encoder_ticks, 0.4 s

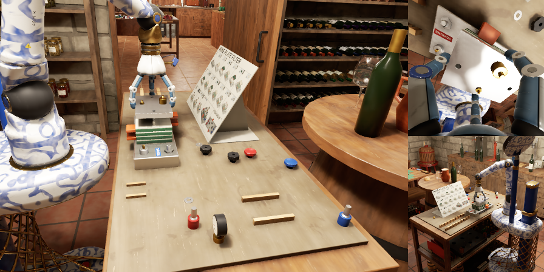R joints 50 11 78 121 -13 58 126, 377 127 159, 0 -1 -100, -3 -100 1, 113, tips 0 -60 149, 59 31 148, -60 32 148. Torso joints 483. Base. Camera 332 -765 479, 22 87 -45, 97 -22 4
2619,2168,2940,3420,1903,2711,3485,113,0,-60,149,59,31,148,-60,32,148,483,0,0,2048

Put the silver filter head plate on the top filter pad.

2590,2181,2918,3432,1883,2696,3506,98,0,-53,149,5,21,140,-6,22,141,483,0,0,2048
